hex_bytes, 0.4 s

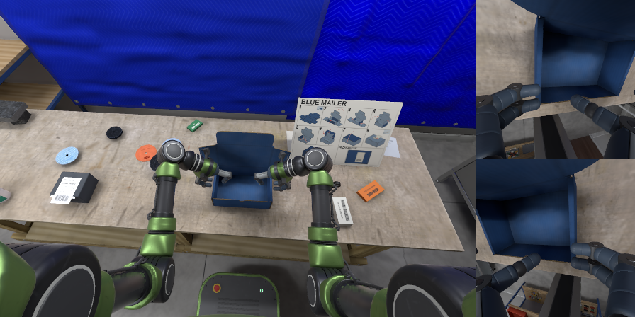R 113 766 367, -29 96 3, 95 29 -6, 40, tips 0 -30 130, 12 28 131, -12 28 131. L -79 766 378, 29 96 0, 96 -29 -6, 40, tips 0 29 130, 12 -28 131, -12 -28 131. Base. Head 3 57. Camera 1792, 0 84 54, 100 0 0

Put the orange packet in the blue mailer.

80080080080080080000080060D8AC800A298A2800A1C8A3800800800800800800AF1800800800800800800800800800800800800800800
